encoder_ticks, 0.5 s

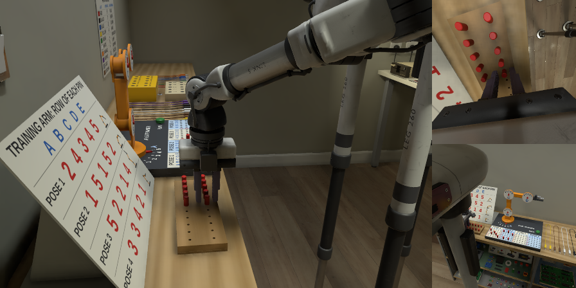R joints -85 106 112 134 93 63 44, 550 136 39, 0 -1 -100, -100 0 0, 24. Torso joints 660. Camera 610 815 430, -11 -92 -37, -99 11 1
1082,3255,3324,3570,3105,2760,2545,24,660

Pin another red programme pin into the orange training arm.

1084,3253,3326,3570,3108,2760,2543,0,660
